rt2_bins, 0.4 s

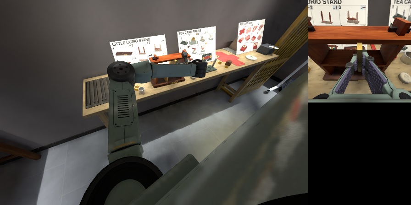R 689 -523 949, 88 -21 -43, -24 -97 0, 9. Base. Camera 221 -43 1329, 54 -36 -76, -55 -83 0

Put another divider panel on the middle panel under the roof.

0 141 125 128 128 128 127 255 128 128 128
